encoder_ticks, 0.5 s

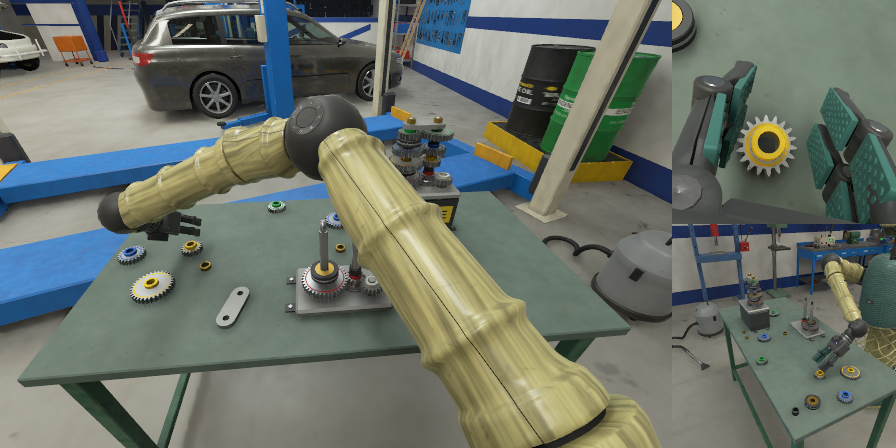R joints 112 -12 56 72 -106 -68 -74, 897 266 86, 71 -20 -68, -27 -96 0, 51. Torso joints 497. Base. Head -11 35. Camera 137 -17 582, 80 -16 -58, -20 -98 0
3326,1914,2682,2869,847,1271,1211,51,497,0,0,2048,1919,2449

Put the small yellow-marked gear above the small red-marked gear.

3319,1910,2672,2869,843,1278,1221,51,497,0,0,2048,1919,2449
